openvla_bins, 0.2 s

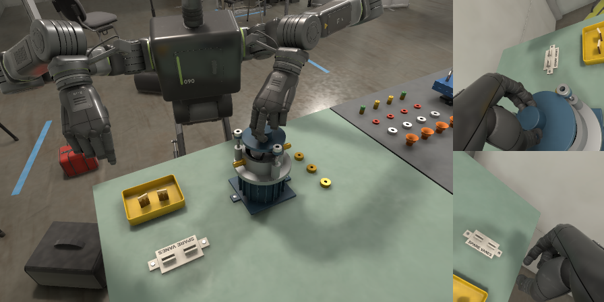R -230 6 578, 6 76 65, 42 57 -70, 7, tips 15 31 124, 15 63 125, 6 44 74, -10 40 66, -22 39 60. L 91 -47 681, 4 76 65, 54 -56 63, 28, tips 15 -25 124, 24 -68 126, 6 -68 125, -10 -43 56, -22 -42 51. Base. Camera 1417, -5 -76 -65

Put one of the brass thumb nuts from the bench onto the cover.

128 128 128 128 128 128 19 128 128 128 128 128 128 128 128 128 128 128 128 128 128 128 128 130 130 130 126 131 34 128 128 128 128 128 128 128 128 128 128 128 128 128 128 128 128 128 128
